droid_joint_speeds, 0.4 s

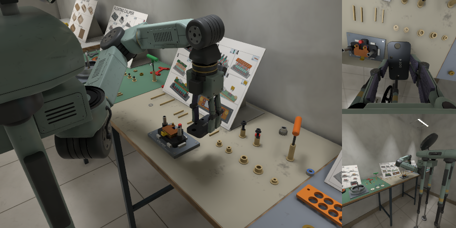R joints -51 106 60 127 59 102 -94, 531 -96 150, 0 0 -100, 17 -99 0, 52. Torso joints 585. Base. Camera 87 -585 572, 48 71 -52, 81 -59 -5

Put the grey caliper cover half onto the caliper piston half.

[-0.57, -0.01, -0.08, 0.12, -0.08, -0.01, 2.35, 0.65, 0.000, 0.000, 0.000, 0.000]
